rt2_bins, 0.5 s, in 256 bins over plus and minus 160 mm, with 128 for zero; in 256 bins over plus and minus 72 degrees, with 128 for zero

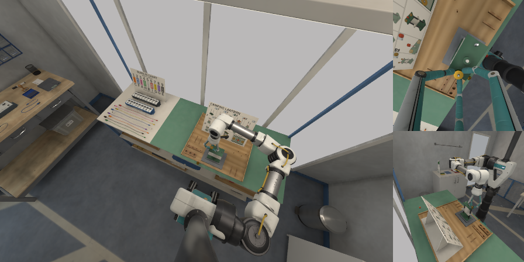R 415 73 202, 0 1 -100, -100 3 0, 21, tips 0 -17 198, 16 7 199, -13 11 199. Base. Camera 36 23 1134, 43 20 -88, 42 -91 0

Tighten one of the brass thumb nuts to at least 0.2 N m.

0 128 128 128 128 128 128 211 128 125 128 132 130 128 123 130 128 128 128 128
